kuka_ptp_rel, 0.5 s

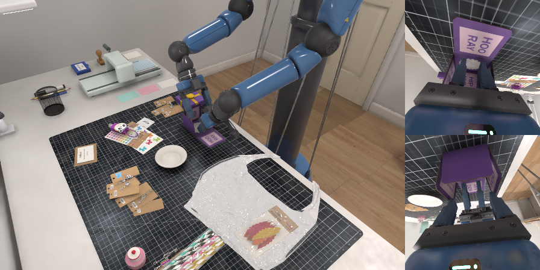R joints 1 -7 87 36 -80 -93, 391 -93 90, 5 57 -82, -100 8 0, 75. L joints -25 8 59 39 -59 -88, 394 -66 27, -5 -57 -82, 100 -8 0, 30. Torso joints 815. Base. Camera 932 541 691, -50 -57 -65, -75 66 -1

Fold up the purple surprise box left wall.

R: PTP_REL {A1 0.04, A2 0.03, A3 -0.05, A4 0.01, A5 -0.02, A6 -0.04}
L: PTP_REL {A1 -0.09, A2 0.67, A3 -1.84, A4 0.43, A5 0.96, A6 -0.77}
